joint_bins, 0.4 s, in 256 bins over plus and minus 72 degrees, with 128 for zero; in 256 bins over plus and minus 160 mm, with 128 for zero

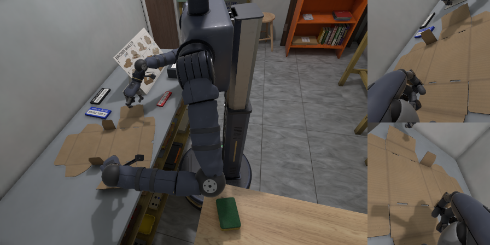R joints 10 35 -32 115 49 -58 -19, 436 -101 844, 8 11 -99, 55 82 14, 30, tips 16 16 107, 16 78 108, 6 44 74, -10 40 66, -21 40 60. L joints -10 44 5 106 79 -64 -53, 424 319 843, 9 -11 -99, -59 79 -14, 30, tips 16 -16 107, 16 -78 107, 6 -43 74, -10 -40 66, -22 -39 60. Torso joints 745. Base. Camera 54 734 1583, 10 -67 -73, -99 -2 -12

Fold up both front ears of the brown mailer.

115 123 122 130 111 137 131 79 127 128 128 128 128 128 128 128 128 128 128 128 128 128 128 113 120 126 135 119 138 125 78 128 128 128 128 128 128 128 128 128 128 128 128 128 128 128 128 128 128 128
